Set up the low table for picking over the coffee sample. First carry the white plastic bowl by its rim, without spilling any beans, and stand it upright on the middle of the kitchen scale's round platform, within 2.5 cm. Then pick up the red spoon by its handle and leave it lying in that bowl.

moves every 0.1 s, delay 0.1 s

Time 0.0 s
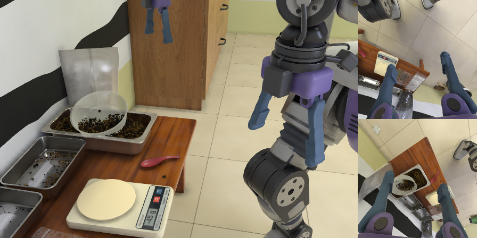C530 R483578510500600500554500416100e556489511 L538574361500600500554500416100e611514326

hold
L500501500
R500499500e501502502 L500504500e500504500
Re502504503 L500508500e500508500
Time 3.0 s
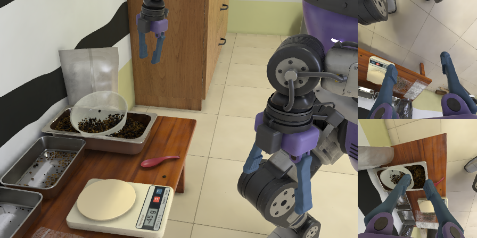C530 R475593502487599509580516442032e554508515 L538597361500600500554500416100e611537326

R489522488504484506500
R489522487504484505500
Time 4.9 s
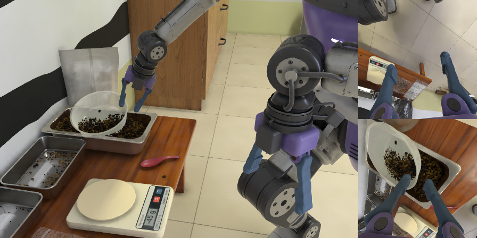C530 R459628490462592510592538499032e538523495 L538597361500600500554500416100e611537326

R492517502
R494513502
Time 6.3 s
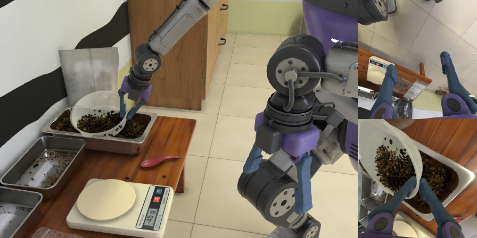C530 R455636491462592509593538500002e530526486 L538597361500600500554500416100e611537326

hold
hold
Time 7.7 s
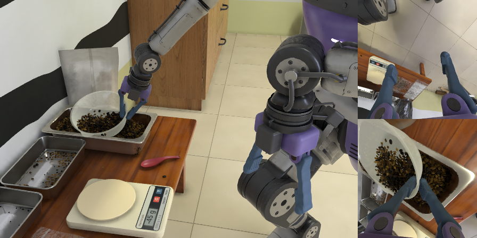C530 R455636491462592509593538500002e530526486 L538597361500600500554500416100e611537326

hold
hold
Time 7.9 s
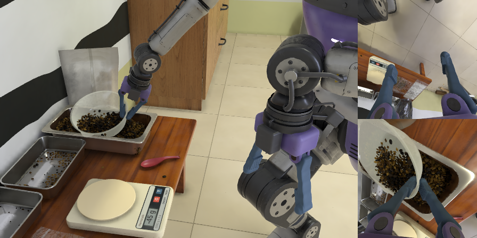C530 R455636491462592509593538500002e530526486 L538597361500600500554500416100e611537326

hold
hold
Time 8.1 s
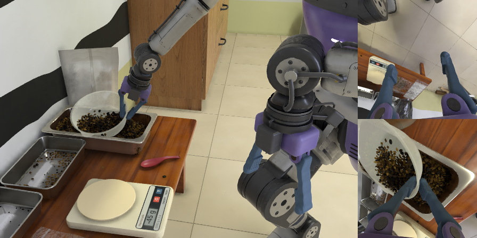C530 R455636491462592509593538500002e530526486 L538597361500600500554500416100e611537326

hold
hold
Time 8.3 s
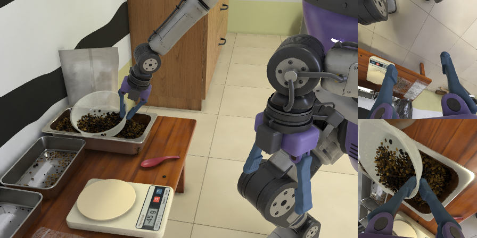C530 R455636491462592509593538500002e530526486 L538597361500600500554500416100e611537326

hold
hold
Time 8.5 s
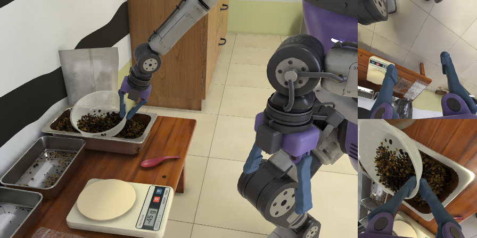C530 R455636491462592509593538500002e530526486 L538597361500600500554500416100e611537326

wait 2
R502495502498500501500
R504489504494500501500
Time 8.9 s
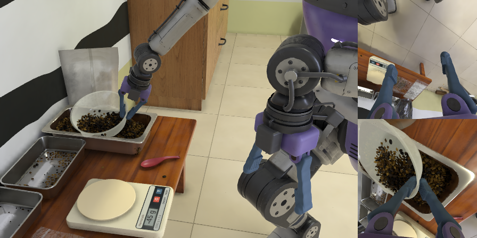C530 R455636491462592509593538500002e530526486 L538597361500600500554500416100e611537326

R505483506490500502500
R505479504487500504500
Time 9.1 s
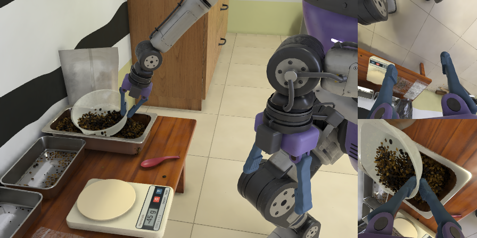C530 R456634492462592506592538498002e532524491 L538597361500600500554500416100e611537326

R505477503485500505500e513483529
R504477502484500504500e515487522
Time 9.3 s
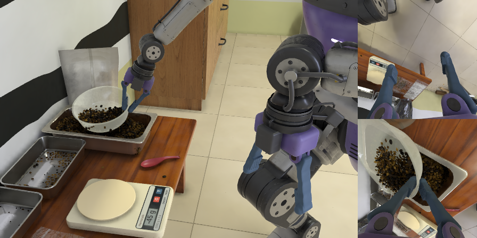C530 R457630492460591497591540494002e534520497 L538597361500600500554500416100e611537326

R502478501484500504500e518495513
R501480500486501504500
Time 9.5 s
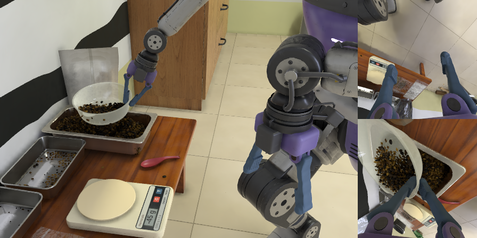C530 R458625493457589486590542490002e537517502 L538597361500600500554500416100e611537326

R501485500489501504500
R500494501494500503500
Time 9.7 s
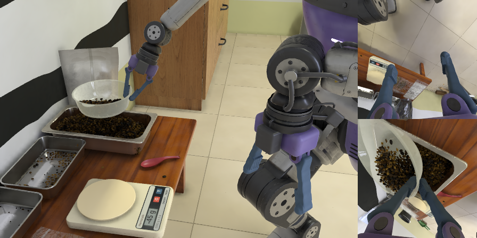C530 R459620493455586477589543485002e541517504 L538597361500600500554500416100e611537326

R501518501502500500500
R500532501509500498500
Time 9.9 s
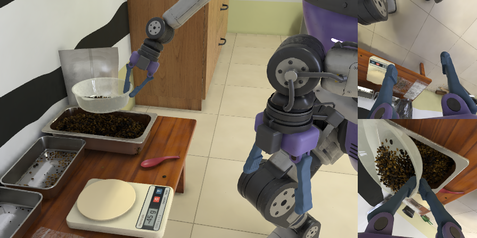C530 R459619493453584472588544482002e543518504 L538597361500600500554500416100e611537326

R500504501
R499466502503500500500
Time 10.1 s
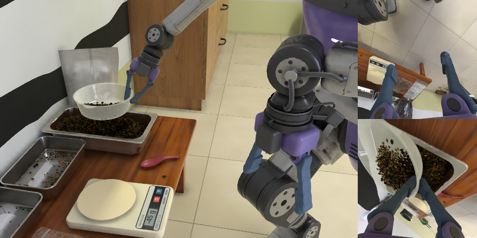C530 R459626493455586477589543485002e540521499 L538597361500600500554500416100e611537327

R501462500e502465537
R500499500500500500500e500500500 L500500500
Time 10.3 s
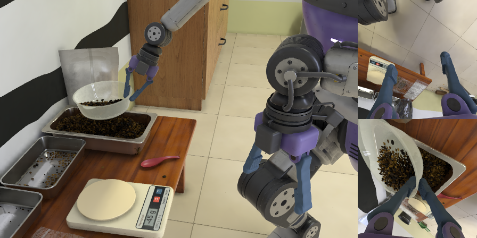C530 R458619494455587480589543486002e541515506 L538597361500600500554500416100e611537327

hold
hold
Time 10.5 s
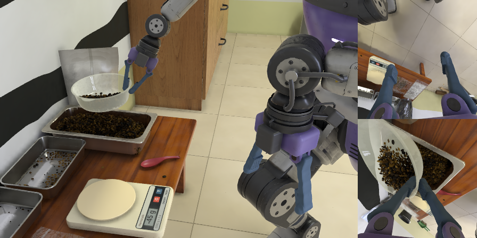C530 R458617494455587480589543486002e540513508 L539597360500600500554500416100e611537326

hold
hold
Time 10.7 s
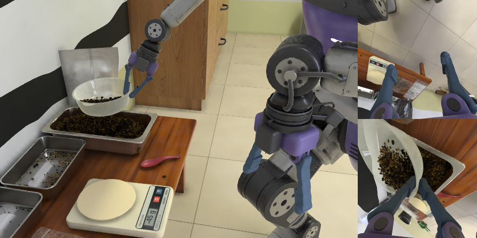C530 R458619494455587480589543486002e540515506 L538597361500600500554500416100e611537327

hold
hold
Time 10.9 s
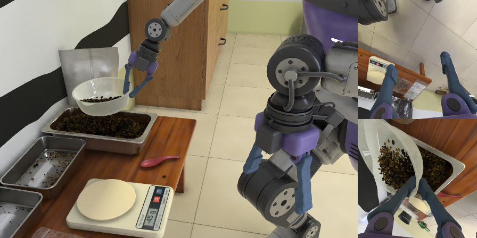C530 R458619494455587480589543486002e540515506 L538597361500600500554500416100e611537327

R500499500500500501500
hold
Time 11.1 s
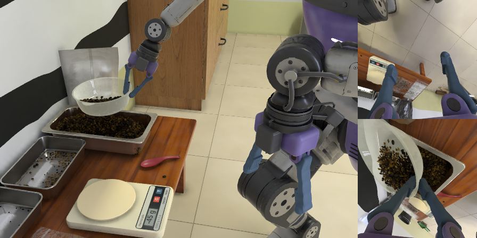C530 R458619494455587480589543486002e540515506 L538597361500600500554500416100e611537327

hold
hold
